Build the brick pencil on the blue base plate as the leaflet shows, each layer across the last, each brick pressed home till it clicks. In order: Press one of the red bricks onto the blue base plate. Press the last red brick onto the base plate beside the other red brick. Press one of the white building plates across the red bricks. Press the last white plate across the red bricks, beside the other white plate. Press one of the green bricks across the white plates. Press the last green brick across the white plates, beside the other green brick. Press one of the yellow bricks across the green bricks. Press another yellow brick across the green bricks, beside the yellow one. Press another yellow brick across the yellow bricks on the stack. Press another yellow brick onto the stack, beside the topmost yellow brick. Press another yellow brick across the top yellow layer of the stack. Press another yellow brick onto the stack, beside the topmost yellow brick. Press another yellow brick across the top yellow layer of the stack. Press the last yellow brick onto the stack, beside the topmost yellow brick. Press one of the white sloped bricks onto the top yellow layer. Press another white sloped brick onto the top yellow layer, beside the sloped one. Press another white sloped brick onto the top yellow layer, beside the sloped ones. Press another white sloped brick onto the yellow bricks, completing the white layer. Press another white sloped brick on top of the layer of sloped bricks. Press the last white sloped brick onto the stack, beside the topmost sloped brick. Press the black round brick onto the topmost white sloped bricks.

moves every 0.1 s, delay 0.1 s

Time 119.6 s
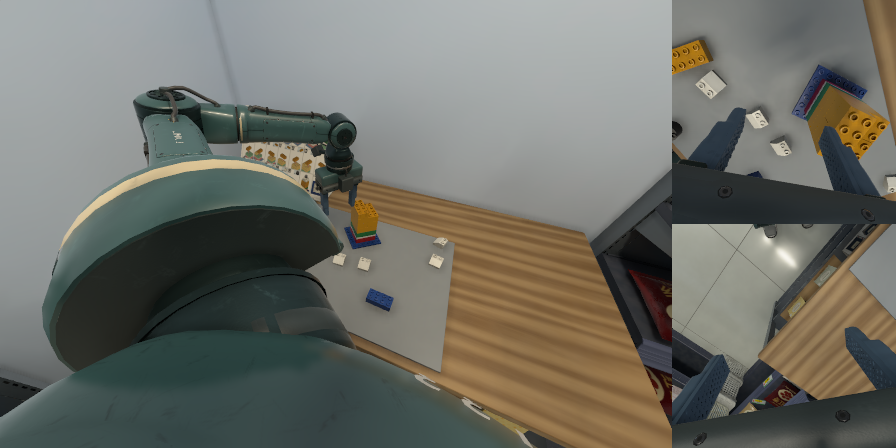C542 R580549250499600500450500587110e605512182 L496607378500600501585500553070e428532346 E560543

L462530483499483500500e479488481
L461531483499483500500
L461531483500483500500
L463529485500484500500
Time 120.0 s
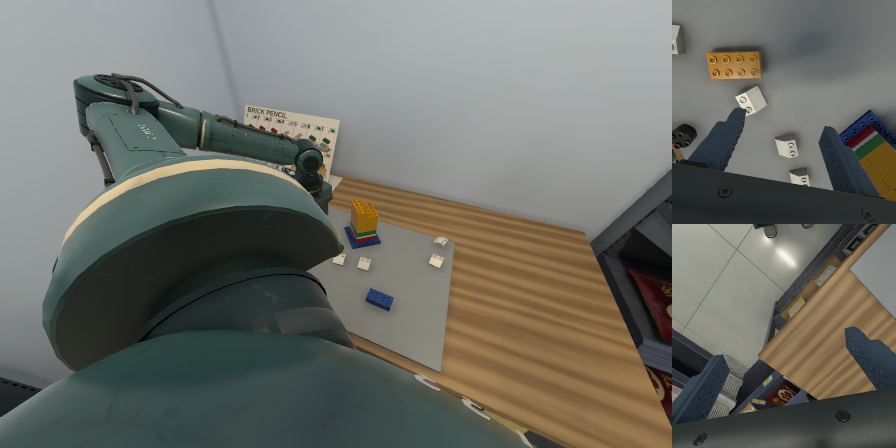C543 R580549250499600500450500587110e605512182 L480618372500600500570500571070e421528340 E560543

L469526487500486500500
L477521491500490501500
L487516494500494501500
L496510498
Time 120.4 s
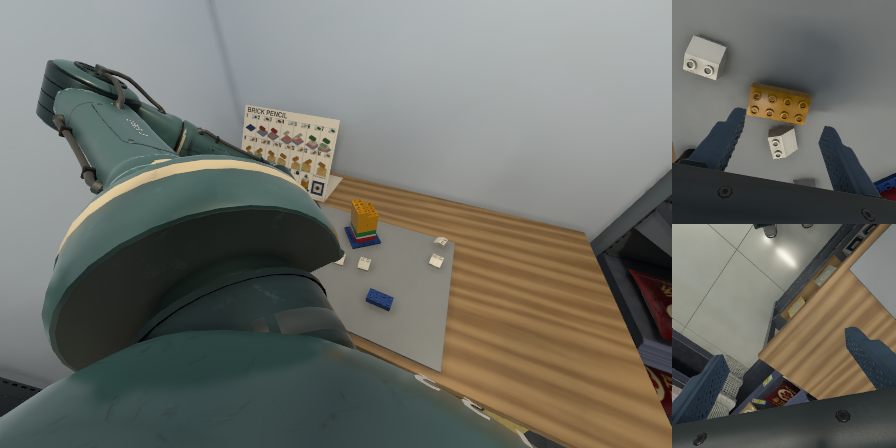C542 R580548250499600500450500587110e605512182 L466630366499600500554500584070e419524337 E560543

L499505500
hold
hold
hold
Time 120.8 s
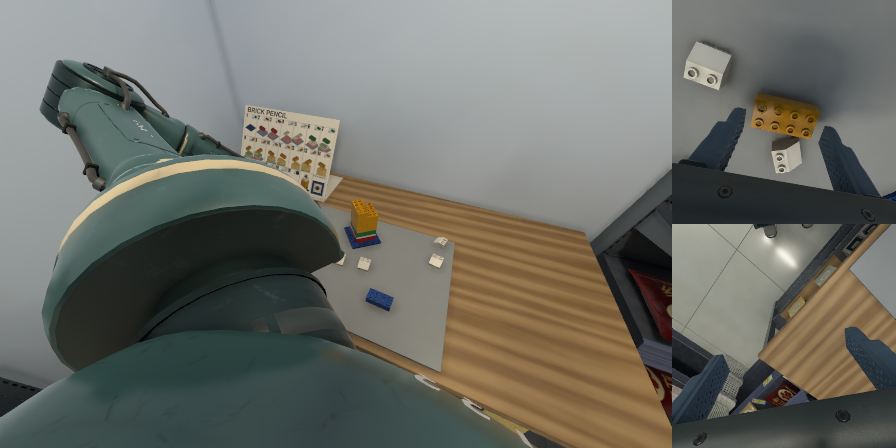C542 R580548250499600500450500587110e605512182 L465632365499600501552500585070e419525337 E560543

L500504500
L500509501500501500500
L500514501
L501516500
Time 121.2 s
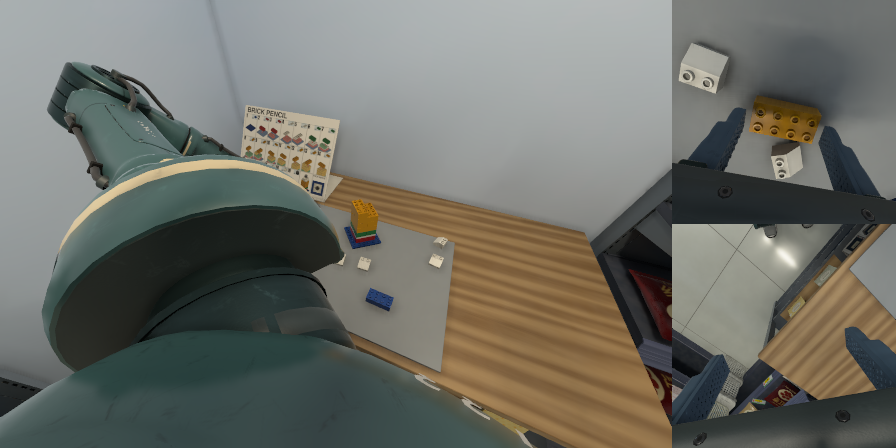C542 R580548250499600500450500587110e605512182 L465635366499600501553500585070e420525339 E560543

L500512500
L500506500
hold
hold
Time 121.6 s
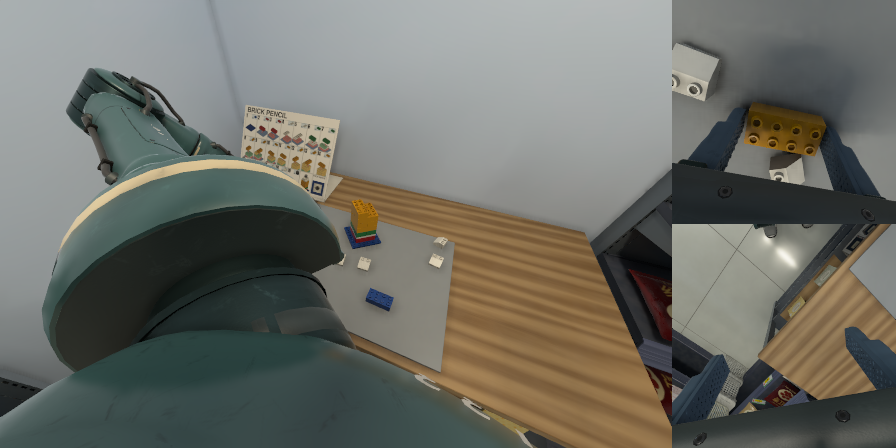C542 R580548250499600500450500587110e605512182 L465640365499600501553500585070e422528341 E560543

hold
L500500500500500500460
L500500500500500500460
L500500500500500500460
L500500500500500500490
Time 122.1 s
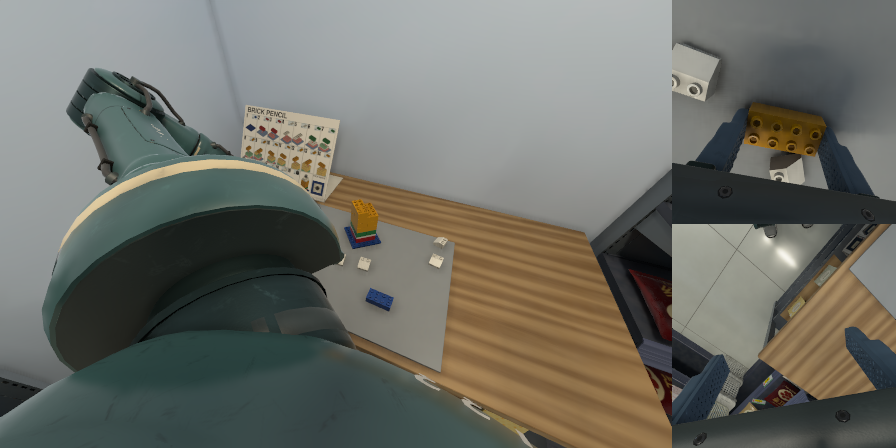C542 R580548250499600500450500587110e605512182 L465640365499600501553500585063e422528341 E560543

L500493500500500500490
L501482501500500500490e489495489
L509474504500497500500
L522471508499491500500
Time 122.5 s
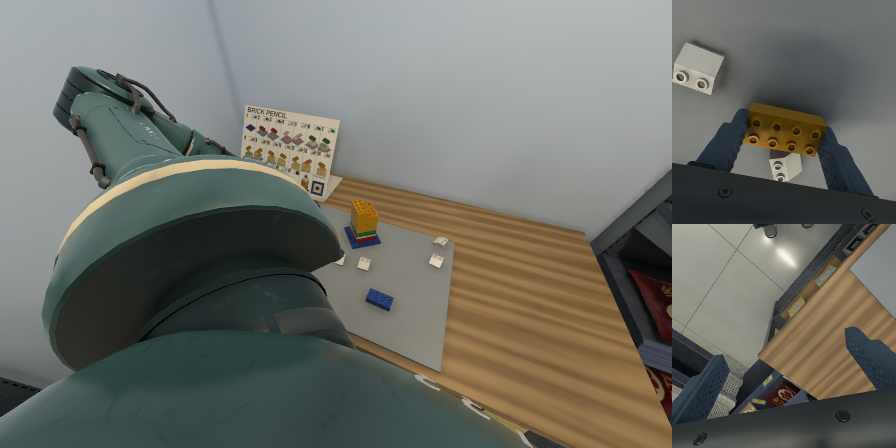C542 R580549250499600500450500587110e605512182 L467633366499600501551500586063e420526338 E560543

L533470512499487500500
L538470515500486500500
L539470516500485500500
L540469516500485499500
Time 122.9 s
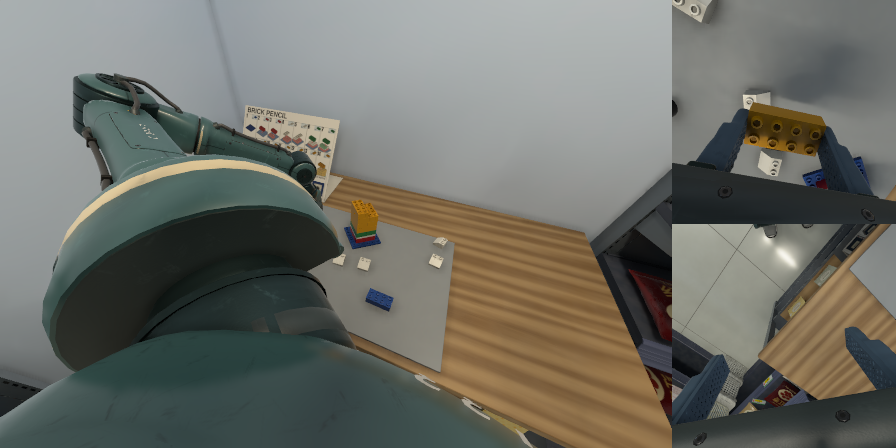C543 R580549250499600500450500587110e605512182 L480621372499600500534500594063e422528341 E560543

L540469516500485499500
L539470516500484500500
L541475516500484500500
L545482518500483500500
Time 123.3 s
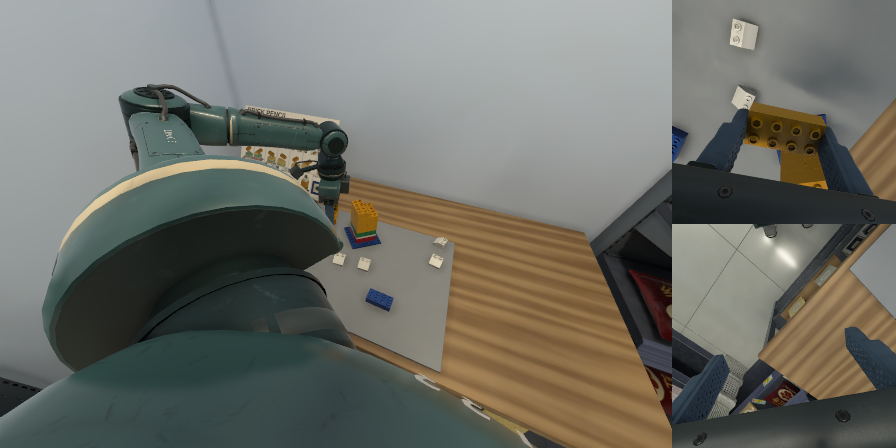C542 R580549250499600500450500587110e605512182 L501606380499600500507500600063e433536351 E560543

L546491519500482500500
L548496520500482500500
L542504517501484500500
L528513511501489500500
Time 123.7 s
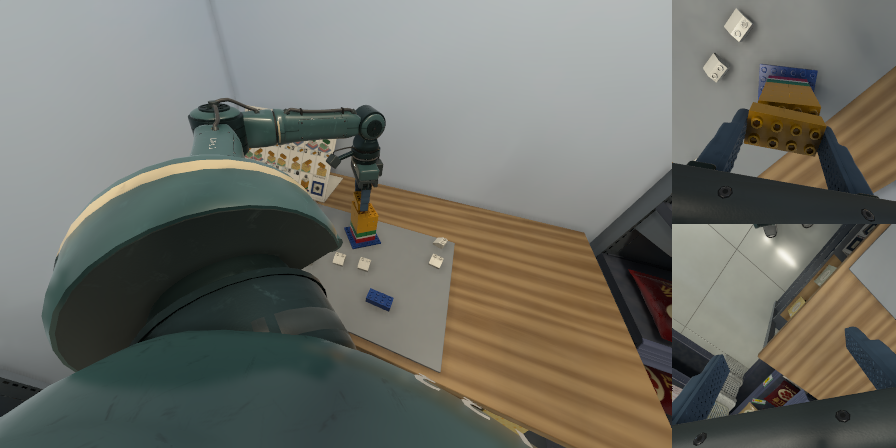C543 R580549250499600500450500587110e605512182 L519604387499600499484500599063e447542358 E560543

L513516505501494499500
L503513502e503500501
L499508500
hold
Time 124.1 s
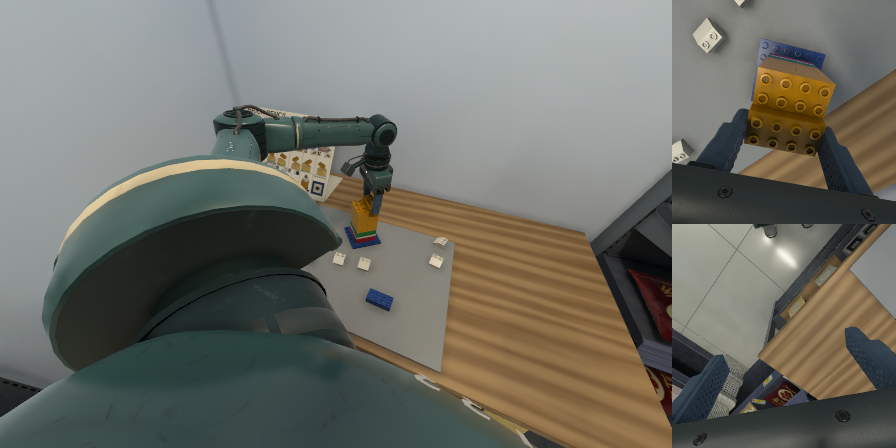C542 R580549250499600500450500587110e605512182 L524610389499600501475499597063e455545360 E560543

L500501500
hold
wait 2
L500502499
L500505499499500501500
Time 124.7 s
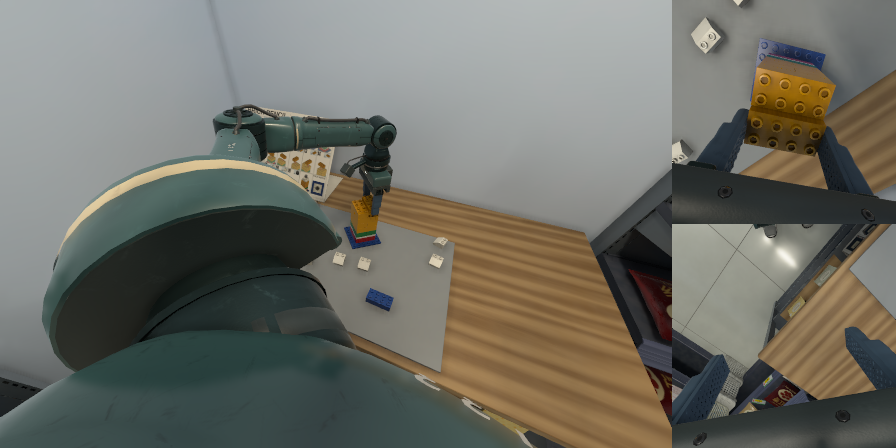C542 R580549250499600500450500587110e605512182 L524610389499600501476499597063e455545360 E560543

L500505500
L500504500
L500506500
L499510500
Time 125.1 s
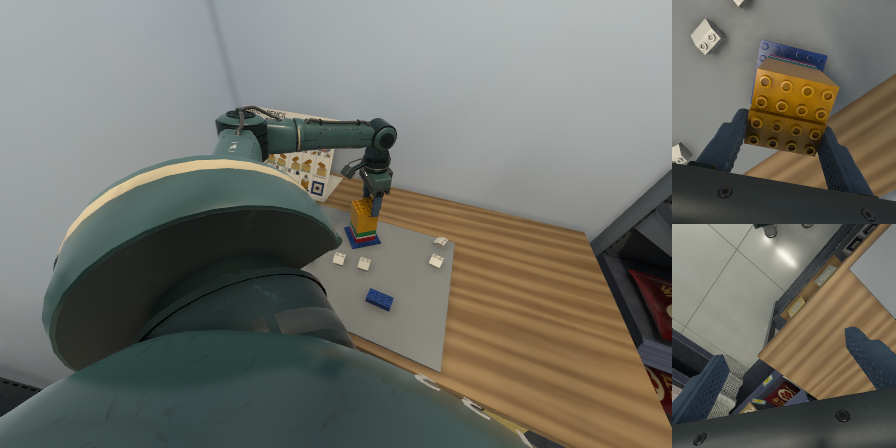C542 R580549250499600500450500587110e605512182 L524612389498600500476500597063e456546360 E560543

L500514500
L499517500
L499516500
hold
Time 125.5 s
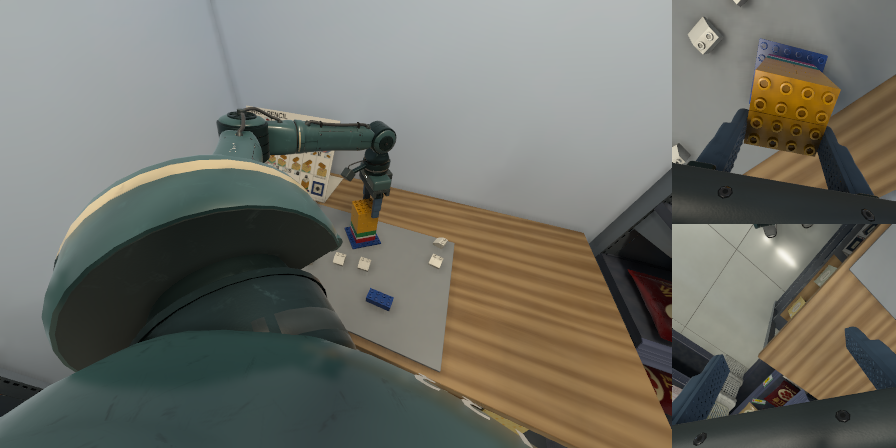C542 R580549250499600500450500587110e605512183 L524613390499600500476499597063e457546361 E560543

L499509500
L499503500
L499502500
L499501500
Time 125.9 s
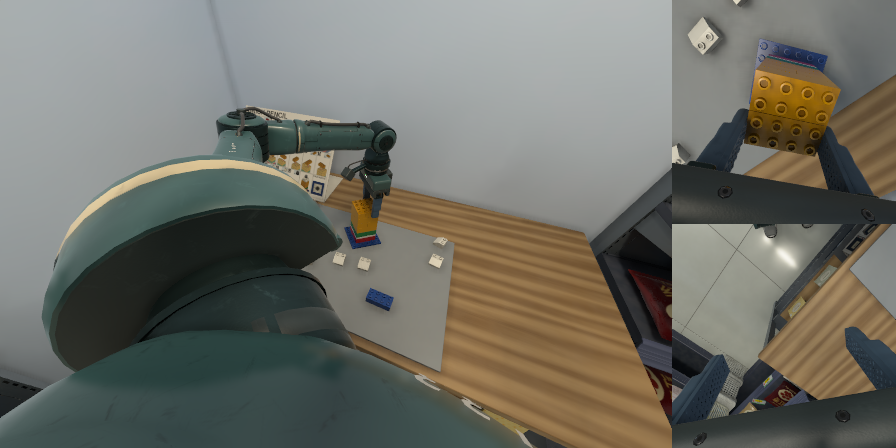C542 R580549250499600500450500587110e605512182 L524613389499600500476499597062e456546360 E560543

hold
hold
L500501500500500500510
L500501500500500500507
hold
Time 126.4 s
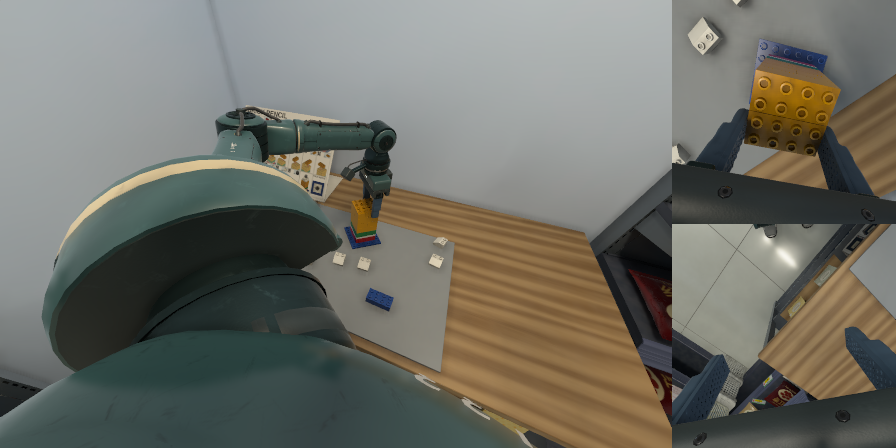C542 R580549250499600500450500587110e605512182 L524613389499600500476499597068e456546360 E560543

L500500500
L500494500
L500482500
L510478498500505500500
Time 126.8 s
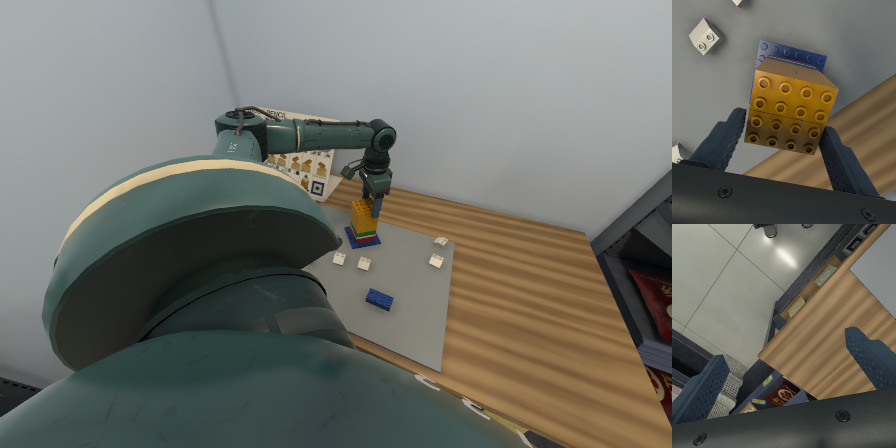C543 R580549250499600500450500587110e605512182 L524609389499600500476499597069e455545360 E560543

L527486495500513500500
L541499493500520501500
L547514492500523501500
L547522492500524500500e543512501
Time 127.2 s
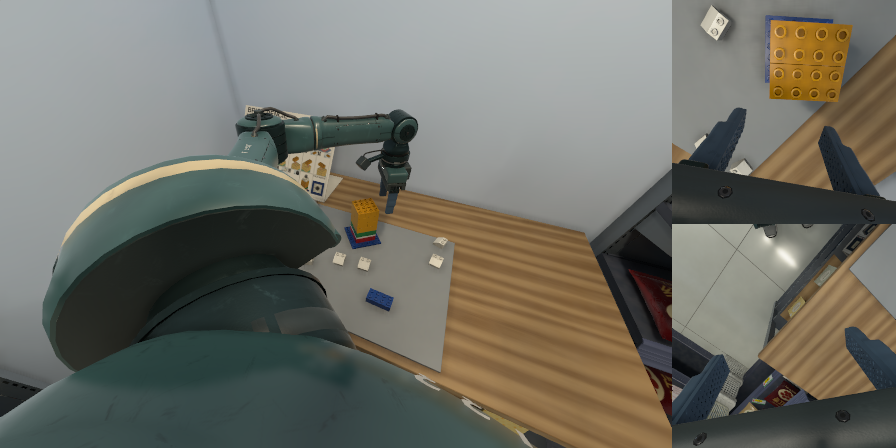C542 R580549250499600500450500587110e605512182 L537607387498600500498500600069e464547362 E560543

L547525491499525500500e546510498
L547524492500524500500
L547524492500523499500
L547525491500524499500
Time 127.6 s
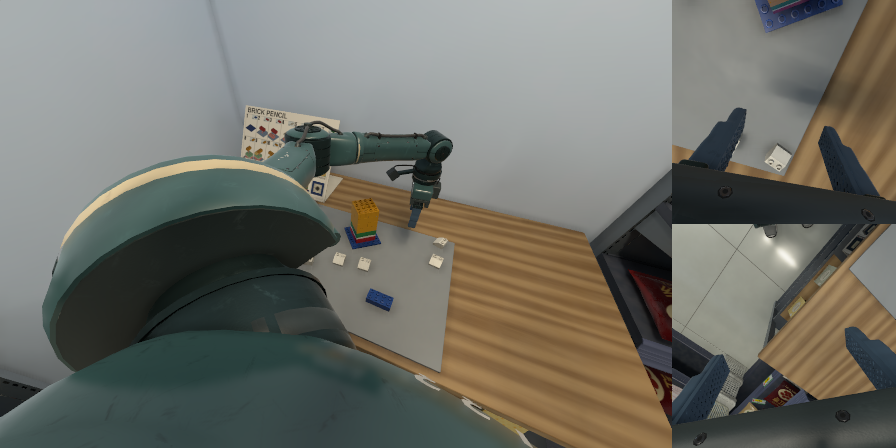C542 R580549250499600500450500587110e605512182 L558618383498600500534501594069e485552361 E560543

L547526492500524499500
L543524493501522499500
L534521494501517500500
L522516496501511500500
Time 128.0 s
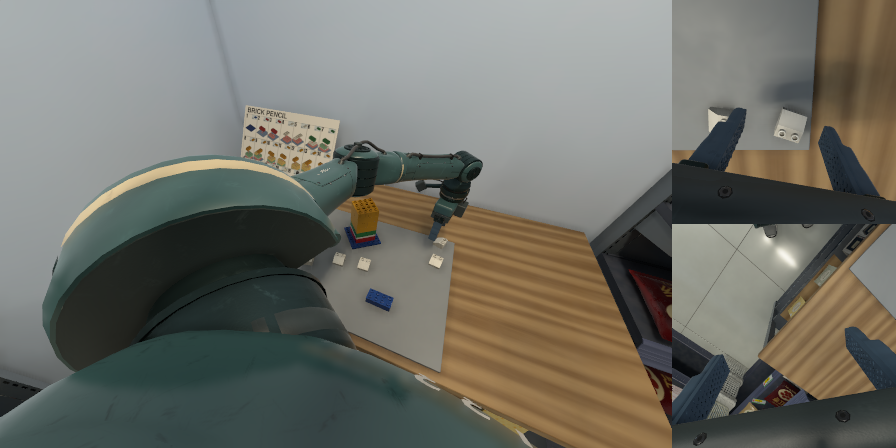C542 R580549250499600500450500587110e605512182 L577628379498600499564502577069e507558353 E560543

L511511499500506499500
L503507501
L501504501
hold
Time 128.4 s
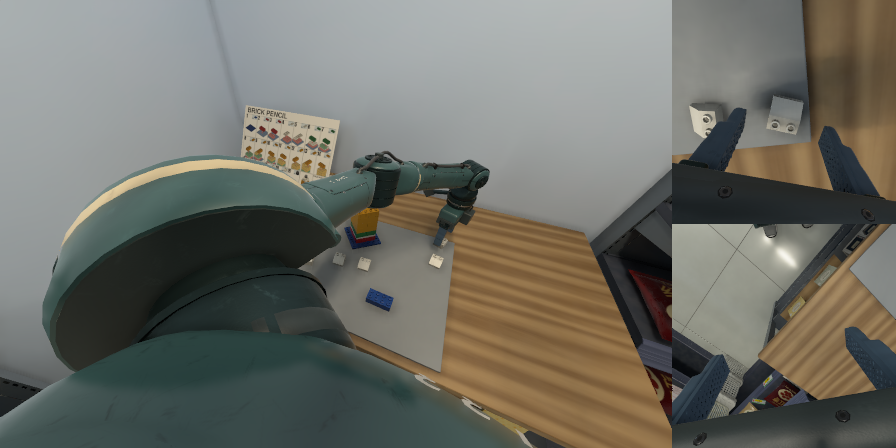C543 R580549250499600500450500587110e605512182 L582633379499600499570502571069e516560347 E560543

hold
hold
hold
L500500500500500500468
hold
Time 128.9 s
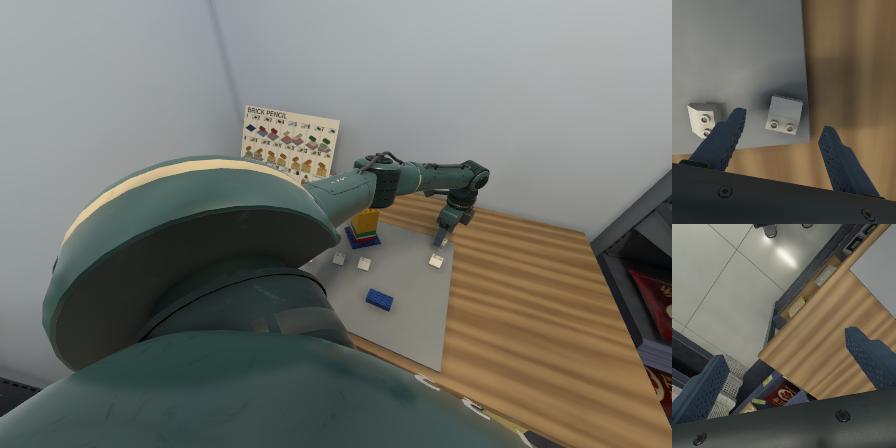C542 R580549250499600500450500587110e605512182 L582633379499600499570501571069e517560347 E560543

hold
hold
hold
hold
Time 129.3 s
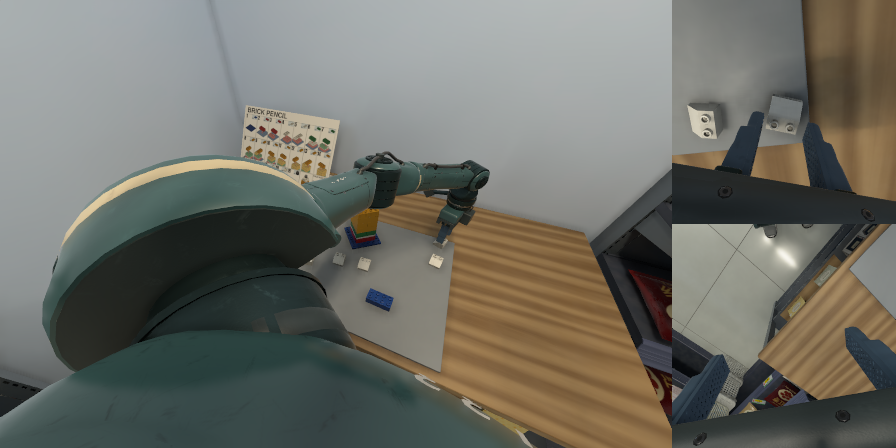C542 R580549250499600500450500587110e605512182 L582633379499600499570501571038e517560347 E560543

L500502500
L499506500501501500500
L499511500
L500514500
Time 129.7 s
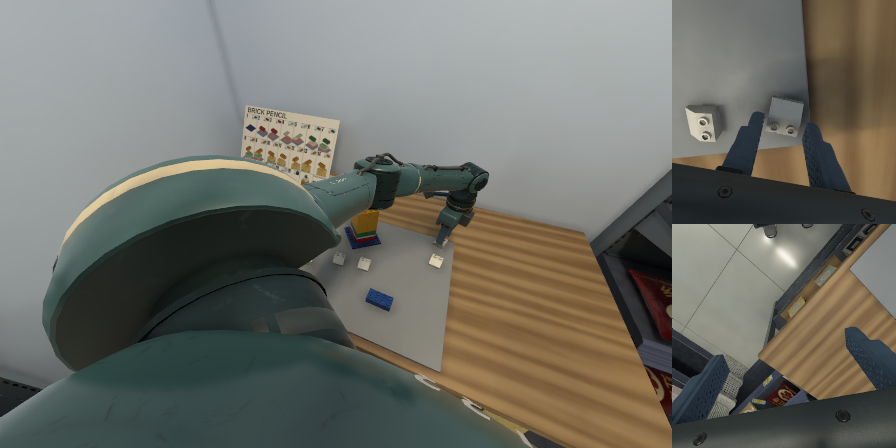C542 R580549250499600500450500587110e605512182 L582635379499600500571501571037e517561347 E560543

L500513500
L500508500
L500504500
hold
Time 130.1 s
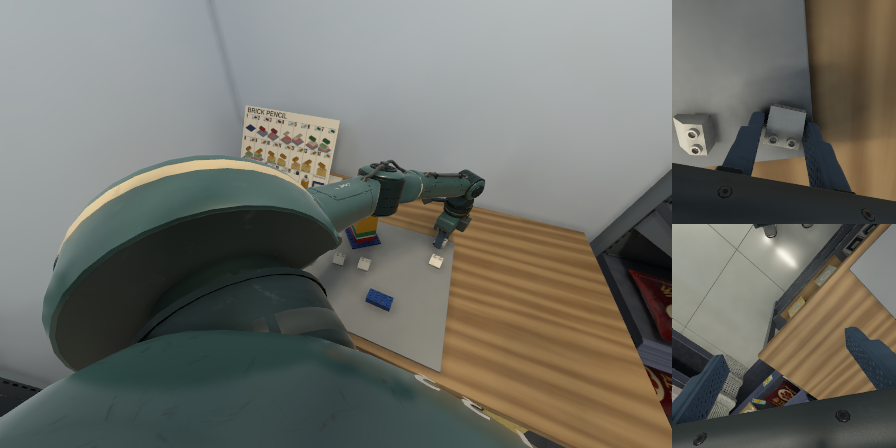C542 R580549250499600500450500587110e605512182 L582639379499600500571501571037e518563345 E560543

hold
hold
L500500500500500500462
hold
hold
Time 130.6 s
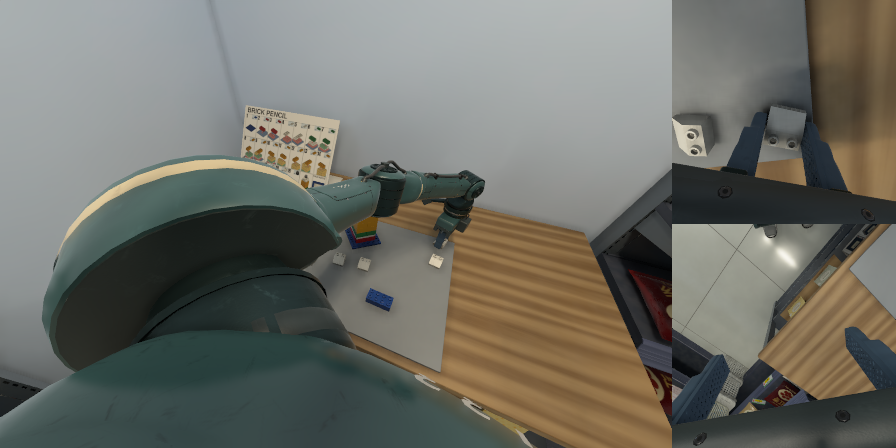C542 R580549250499600500450500587110e605512182 L582639379499600500571501571031e519563344 E560543

hold
L500493500
L499482500
L490474502500502500500
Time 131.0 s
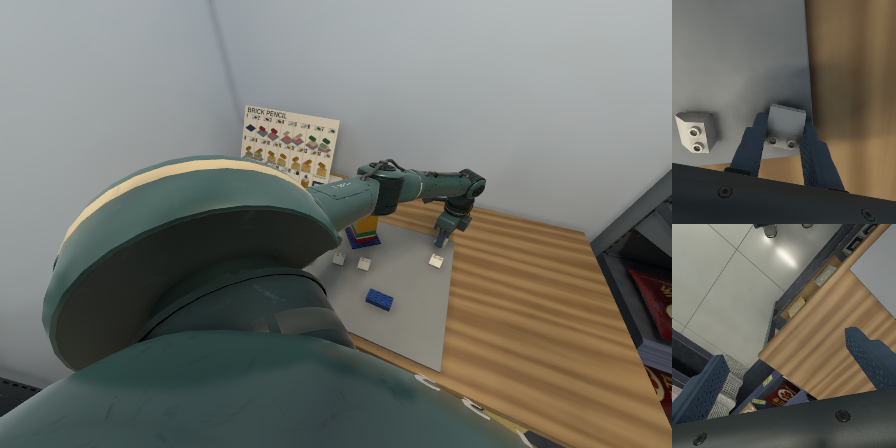C542 R580549250499600500450500587110e605512182 L581636379499600501571501571030e517562346 E560543

L475471504500506500500e463484528
L464471507499508500500e453483528
L457471507499510501500
L456471507499510501500
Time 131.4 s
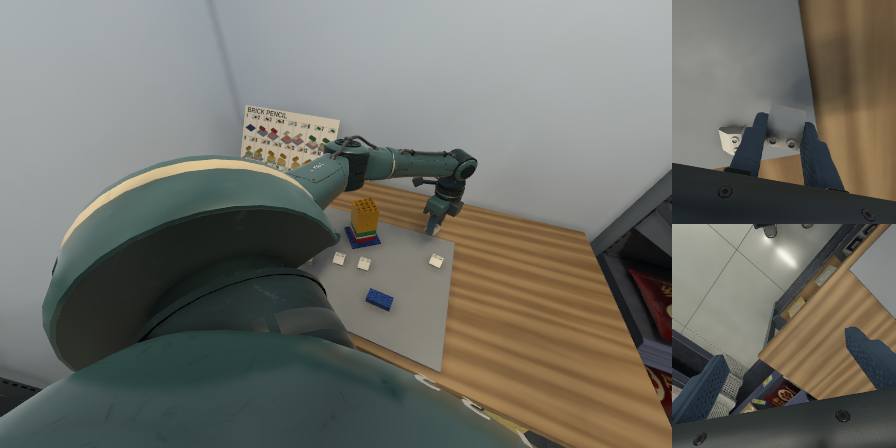C543 R580549250499600500450500587110e605512182 L570624381499600501577500564030e503556355 E560543

L456472507499510500500
L456471508499510500500
L456471508499510500500
L456474508500511501500
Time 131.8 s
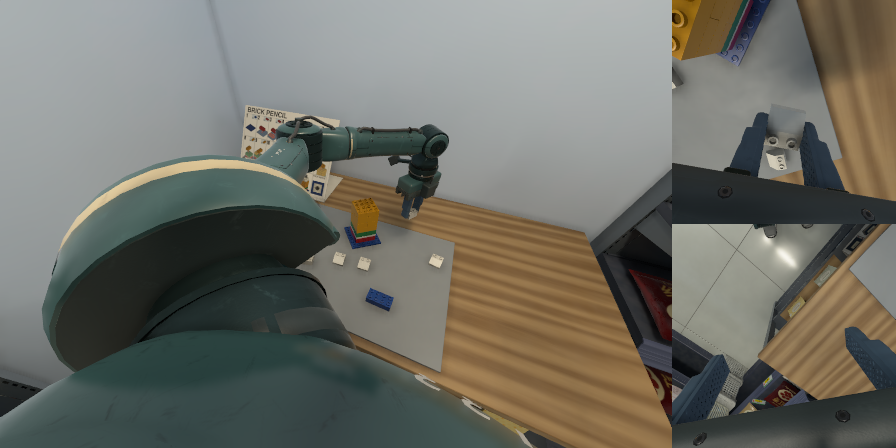C542 R580549250499600500450500587110e605512182 L550611384499600500586501551030e481550362 E560543

L455476508500511501500
L453482508499511500500
L449490509499511500500
L454497508500510501500
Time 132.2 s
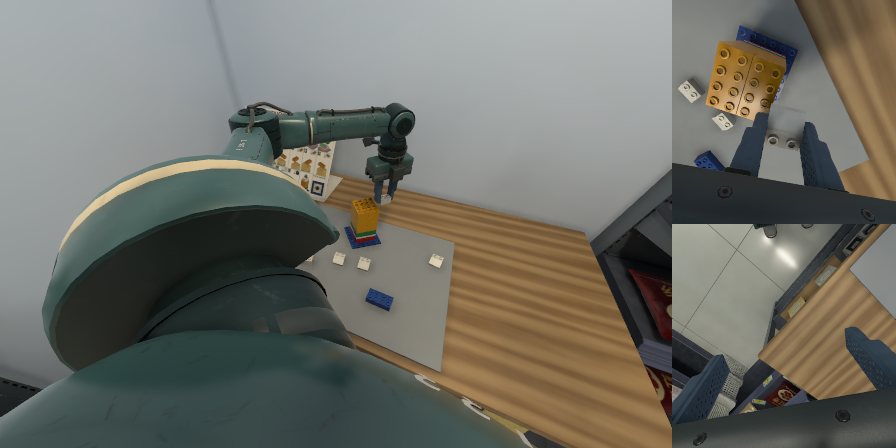C542 R580549250499600500450500587110e605512182 L530602388499600500593501536030e462545362 E560543

L463501507500509501500
L476504505500506500500
L489507502
L497507501
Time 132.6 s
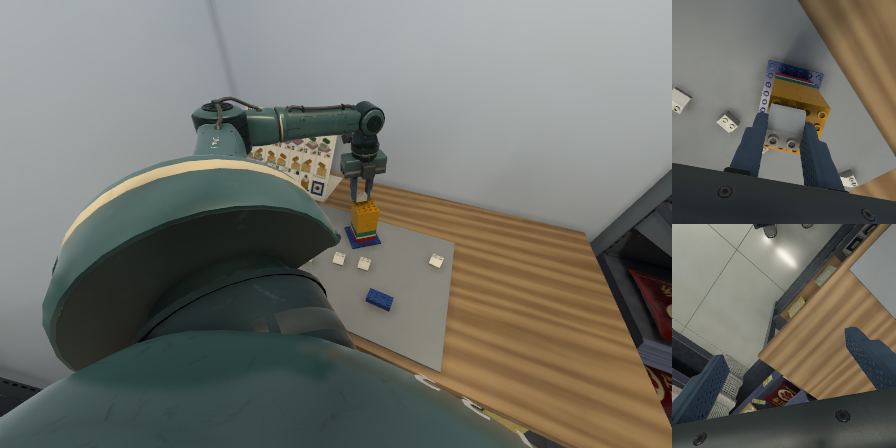C542 R580549250499600500450500587110e605512182 L516603391499600500597501525030e449542358 E560543

hold
L500501500
hold
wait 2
L500503500
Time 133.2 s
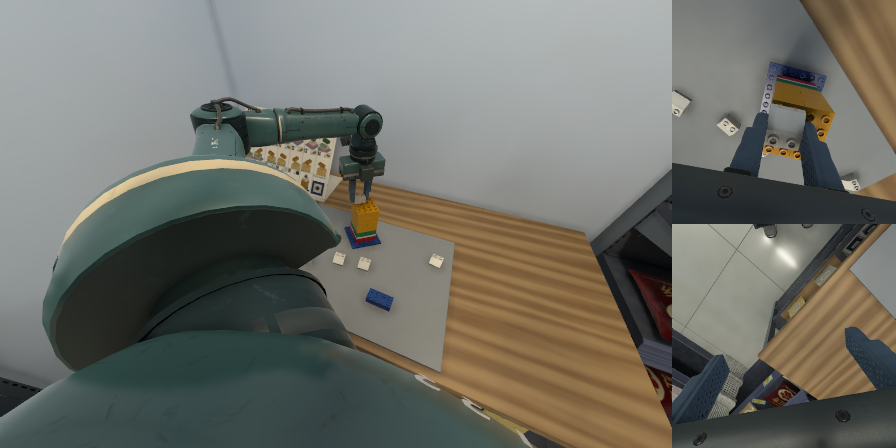C542 R580549250499600500450500587110e605512182 L515605391499600500597501525030e448542358 E560543

L501505500
L501505500
L500505500500501500500
L500507500
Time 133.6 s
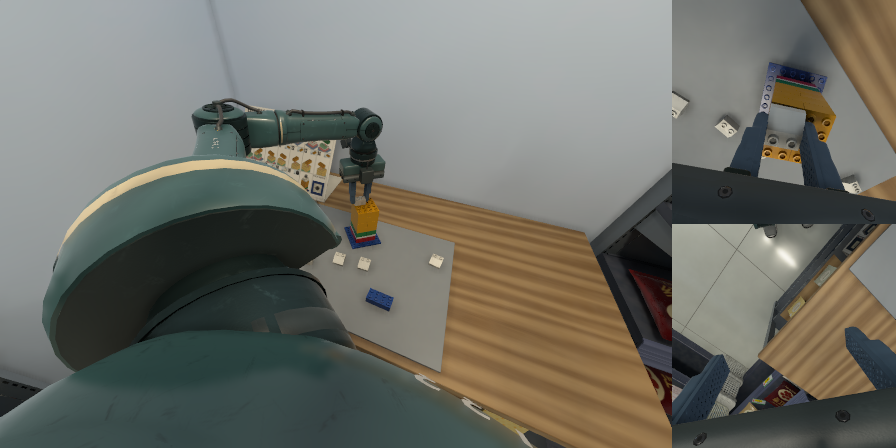C542 R580549250499600500450500587110e605512182 L515606391499600500597501525030e448542358 E560543

L500510500
L500511500
L500509500
L500506500
L500502500
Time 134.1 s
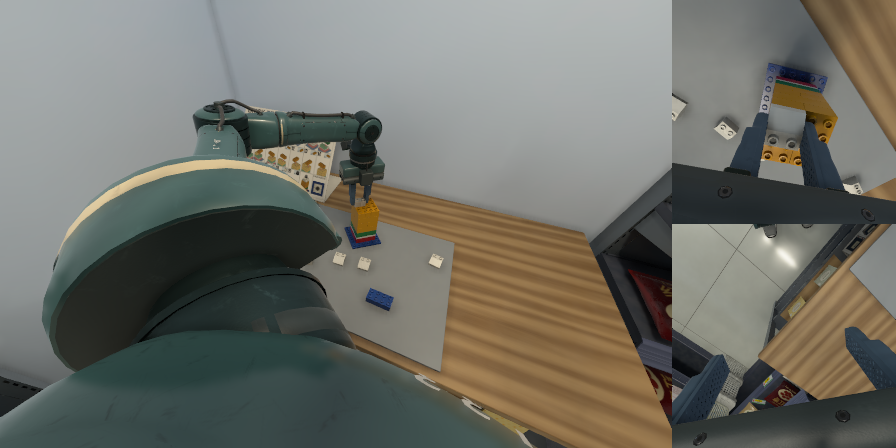C542 R580549250499600500450500587110e605512183 L516607391499600500597501524030e449542359 E560543

L500501500
hold
hold
L500501500500500500510
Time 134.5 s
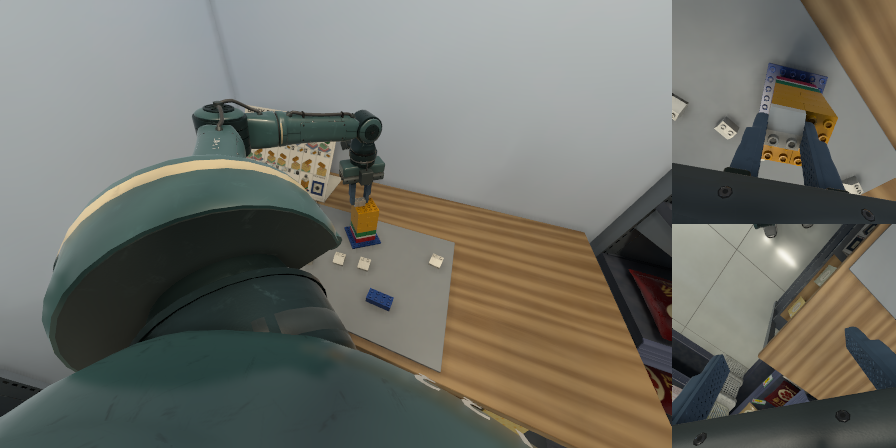C542 R580549250499600500450500587110e605512182 L515607391499600500597501524030e448542358 E560543

L500501500500500500508
hold
hold
L500494500
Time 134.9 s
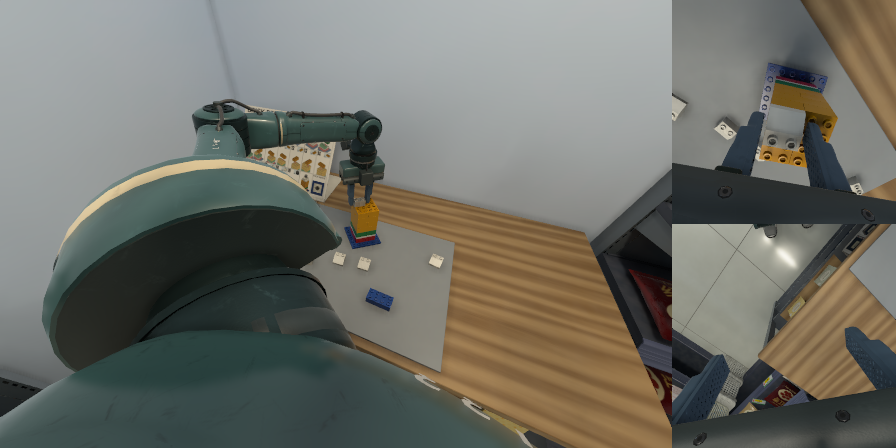C542 R580549250499600500450500587110e605512182 L515608391499600500597501524038e448542358 E560543

L500484500
L494480496500495500500
L484484488500486500500
L475491481500478500500
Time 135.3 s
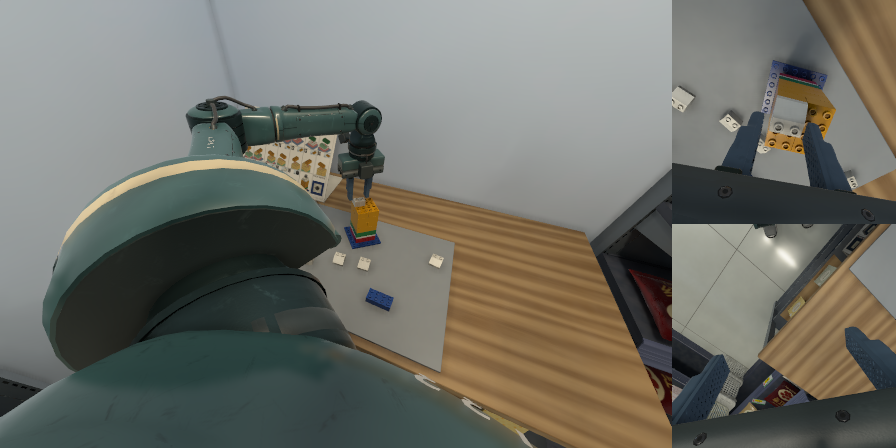C543 R580549250499600500450500587110e605512182 L513601389499600500595501530038e447541357 E560543

L471499477500474500500
L470509476499474500500
L472520478499476500500
L475527480500478500500e478494486
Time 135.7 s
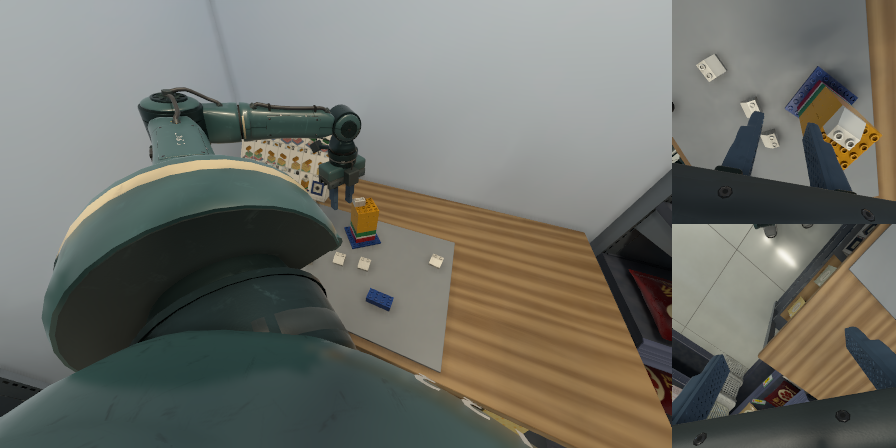C542 R580549250499600500450500587110e605512182 L501603379499600500577501564038e434536351 E560543

L476529480500478500500
L476529481500478499500
L474530480500478500500
L475529481500478500500
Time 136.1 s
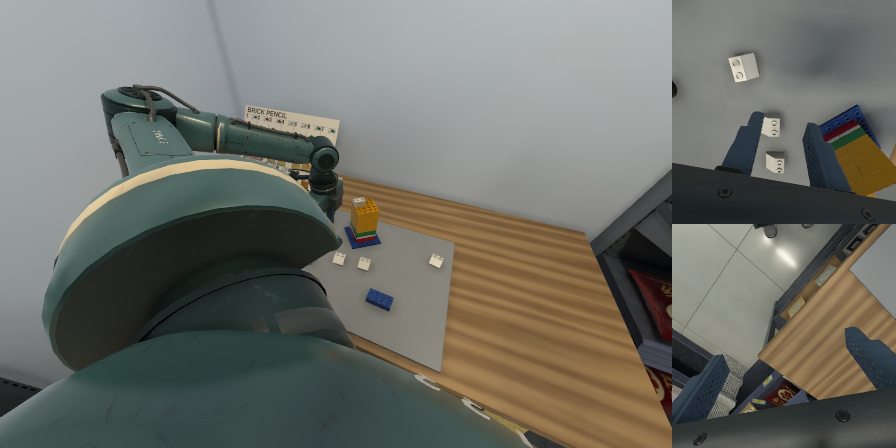C542 R580549250499600500450500587110e605512182 L490616371499600501551500586038e426533345 E560543

L475529481499478500500
L478527483499481500500
L483523486500485500500
L489518491500490500500
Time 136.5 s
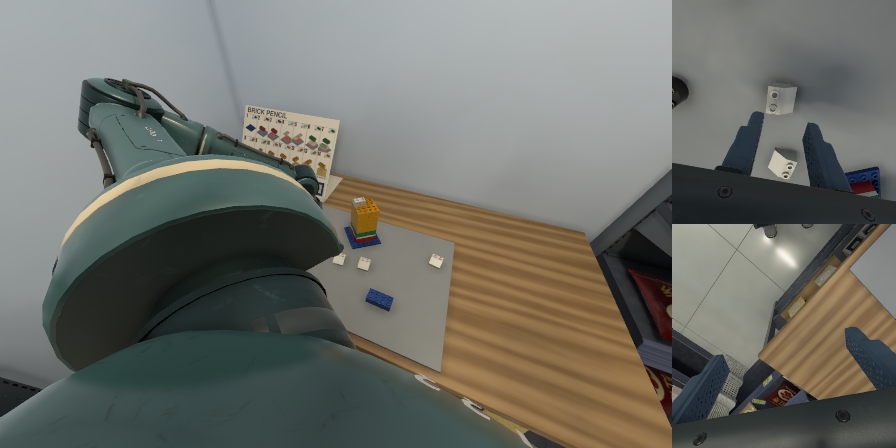C542 R580549250499600500450500587110e605512182 L480628362499600500523500597038e422530341 E560543

L494512496500495500500
L498507499
hold
hold
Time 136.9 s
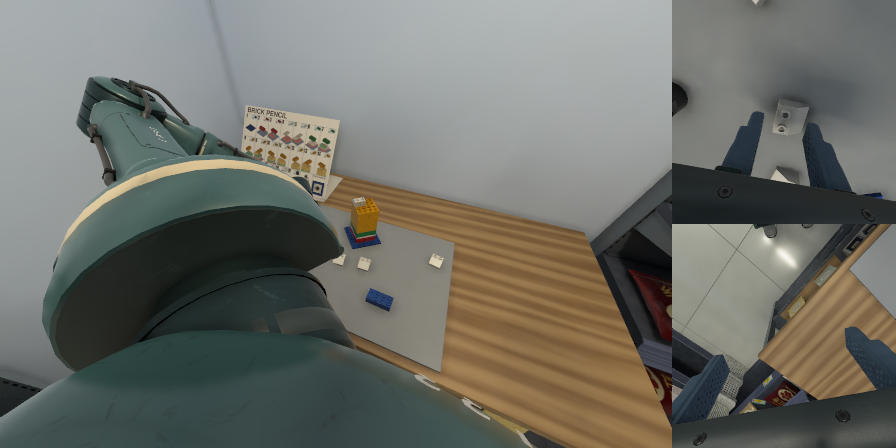C542 R580549250499600500450500587110e605512182 L477633361499600500516500599038e422530342 E560543

hold
L500500500500500500476
hold
hold
hold
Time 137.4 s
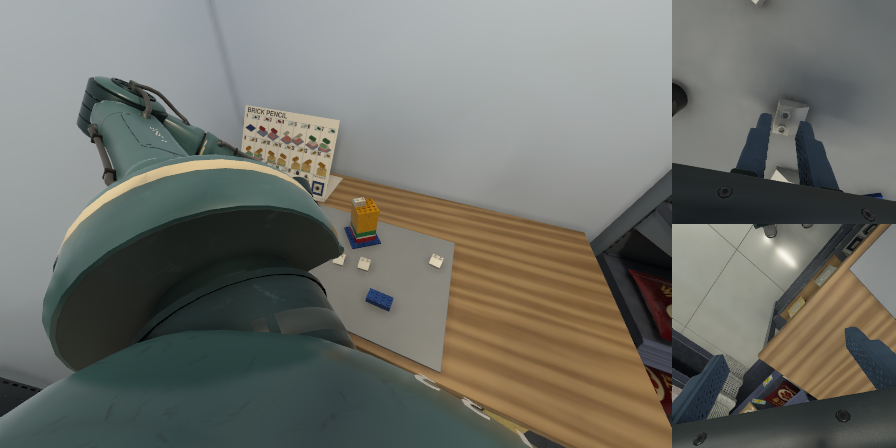C542 R580549250499600500450500587110e605512182 L477633361499600500516500599020e422530342 E560543

hold
hold
L500502500
L500506500500501500500
L500508500
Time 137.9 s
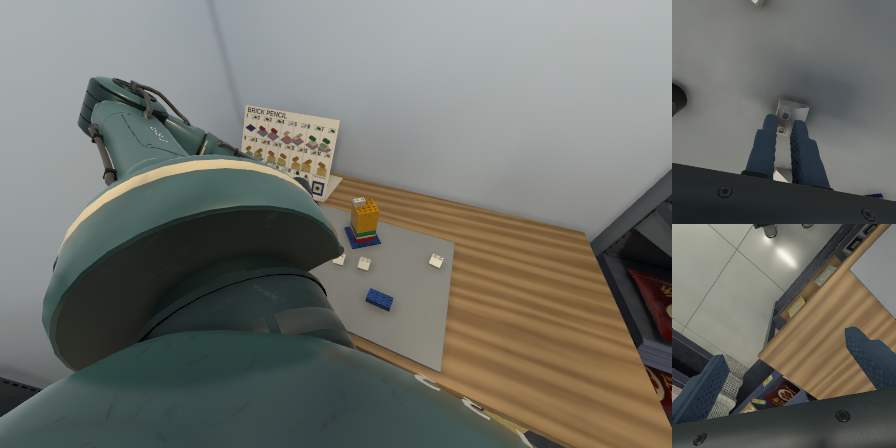C542 R580549250499600500450500587110e605512182 L477634361499600500516500599014e423530342 E560543

L501506500
L501503500
hold
hold
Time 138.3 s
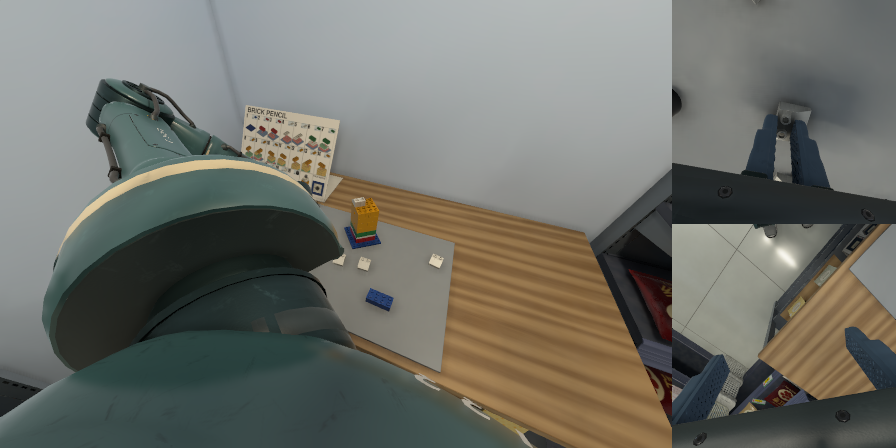C542 R580549250499600500450500587110e605512182 L477636361499600500517500599014e424531343 E560543

L500500500500500500486
hold
hold
hold
L500498500
